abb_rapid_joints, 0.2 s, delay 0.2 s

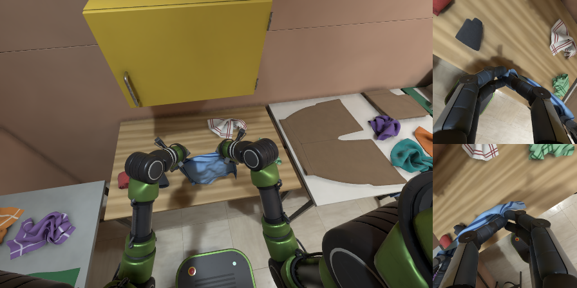R joints -11 -6 139 24 -84 135, 472 -112 1038, 38 -2 -92, -50 -85 -19, 0, tips 0 -5 143, 12 6 145, -12 5 144. L joints -17 -4 136 21 -80 139, 480 73 1035, 38 -2 -92, 50 -84 22, 0, tips 0 4 142, 12 -6 145, -12 -3 144. Torso joints 658. Base. Head -9 54. Camera 104 -11 1654, 57 -9 -81, -15 -99 0
T_ROB_R: MoveAbsJ [-11.2,-5.8,139.2,23.6,-83.6,134.5], vmax, fine, tool0;
T_ROB_R: g_MoveTo 0.0;
T_ROB_R: Set_thumb [0.0,-5.3,142.6];
T_ROB_R: Set_index [11.5,6.3,145.1];
T_ROB_R: Set_middle [-11.5,5.1,144.5];
T_ROB_L: MoveAbsJ [-16.9,-3.9,136.3,20.8,-80.1,139.3], vmax, fine, tool0;
T_ROB_L: g_MoveTo 0.0;
T_ROB_L: Set_thumb [0.0,3.7,141.8];
T_ROB_L: Set_index [11.5,-6.2,145.1];
T_ROB_L: Set_middle [-11.5,-3.3,143.9];
Set_torso [658.0];
Set_base [0.0,0.0,0.0];
Set_head [-8.7,54.5];

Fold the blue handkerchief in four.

T_ROB_R: MoveAbsJ [-10.8,-3.9,130.4,24.6,-78.0,131.8], vmax, fine, tool0;
T_ROB_R: Set_thumb [0.0,3.8,138.2];
T_ROB_R: Set_index [11.5,-2.1,141.8];
T_ROB_R: Set_middle [-11.5,-2.1,141.3];
T_ROB_L: MoveAbsJ [-13.7,-1.9,127.7,25.0,-76.9,132.3], vmax, fine, tool0;
T_ROB_L: Set_thumb [0.0,-4.1,137.8];
T_ROB_L: Set_index [11.5,2.3,141.4];
T_ROB_L: Set_middle [-11.5,1.3,141.3];
Set_base [0.1,0.0,0.0];
Set_head [-8.7,54.4];
